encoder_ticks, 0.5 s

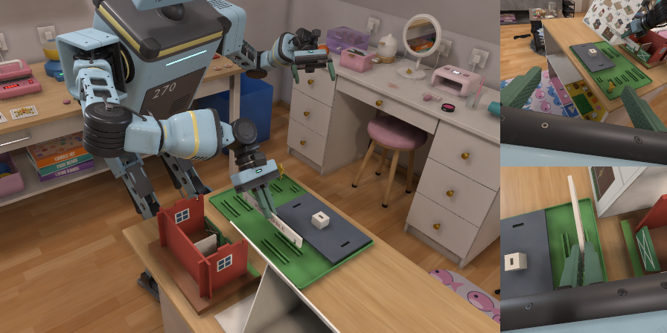R joints 118 36 -103 102 -134 74 92, 635 -200 883, 63 -17 -76, -27 -96 -1, 5. L joints 19 49 31 131 -82 62 -32, 443 320 1022, 65 -70 -31, -75 -66 -9, 110. Torso joints 387. Base. Camera 1041 -848 1551, -48 66 -57, 79 61 4
3395,2459,876,3203,518,2895,3096,5,2264,2611,2400,3534,1112,2752,1689,110,387,0,0,2048

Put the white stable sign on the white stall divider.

3467,2664,882,3411,554,2928,3058,0,2263,2611,2399,3534,1111,2752,1689,110,388,0,0,2048
